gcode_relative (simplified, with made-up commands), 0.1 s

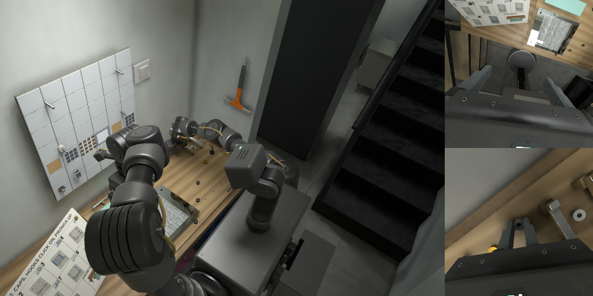R 707 -483 30, 28 -14 -95, -44 -90 0, 21. L 364 133 565, 0 0 -100, 0 -100 0, 110. Base. Camera -54 507 1315, 31 -64 -70, -84 -53 12

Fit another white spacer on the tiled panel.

T1 G91 G1 X0.0 Y0.0 Z0.0 A0.0 B0.0 C0.0 S11.4
